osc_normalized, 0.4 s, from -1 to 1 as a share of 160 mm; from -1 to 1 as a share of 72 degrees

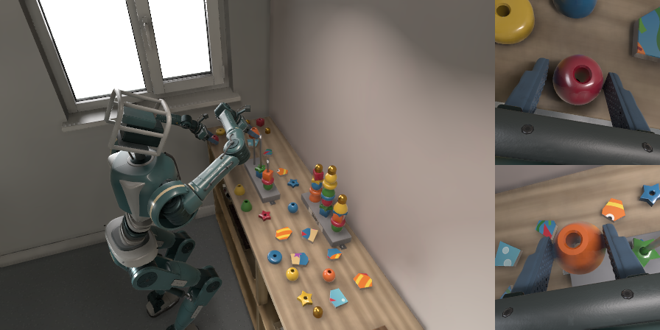R 590 46 230, 67 -20 -72, -29 -96 0, 52. L 547 381 24, 67 -20 -72, -29 -96 0, 59. Base. Camera -222 -1103 1166, 43 65 -63, 82 -57 -3

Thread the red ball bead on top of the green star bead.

[-0.003, -0.003, -0.168, 0.000, 0.000, 0.000, 0.23, 0.000, 0.003, -0.018, 0.000, 0.000, 0.000, 0.33, 0.000, 0.000, 0.000]
